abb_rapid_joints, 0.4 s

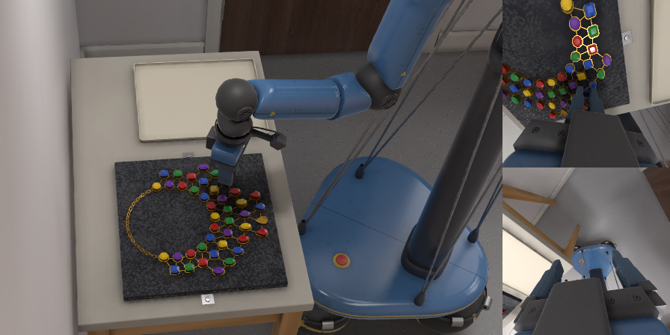R joints -27 28 86 0 -114 27, 532 11 141, 0 0 -100, 0 -100 0, 94. L joints 51 2 108 0 -110 -45, 311 494 65, 1 0 -100, 10 -99 0, 13. Torso joints 760. Base. Camera -69 1438 1387, 21 -58 -79, -90 -44 9
T_ROB_R: MoveAbsJ [-26.7,27.5,86.4,0.0,-114.0,26.7], vmax, fine, tool0;
T_ROB_R: g_MoveTo 94.0;
T_ROB_L: MoveAbsJ [50.6,2.1,108.3,0.5,-110.2,-44.5], vmax, fine, tool0;
T_ROB_L: g_MoveTo 13.2;
Set_torso [760.1];
Set_base [0.0,0.0,0.0];

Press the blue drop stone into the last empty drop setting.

T_ROB_L: MoveAbsJ [61.4,-0.7,111.1,0.2,-110.3,-36.1], vmax, fine, tool0;
T_ROB_L: g_MoveTo 0.1;
Set_base [0.1,0.2,0.0];
